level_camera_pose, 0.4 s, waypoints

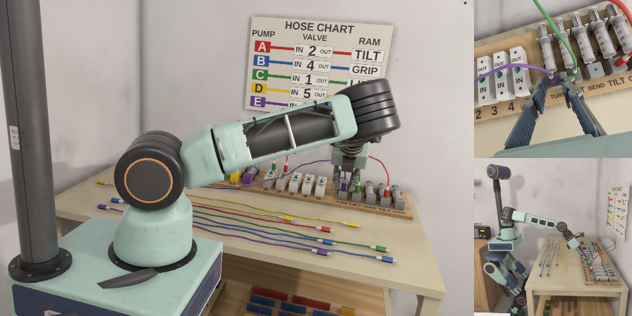R 359 426 1139, 17 81 56, 96 -1 -28, 28. Camera 1295, 2 31 95, 100 -7 0
R590606535517581556596499472028

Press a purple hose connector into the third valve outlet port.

R587598530514585551594504467028
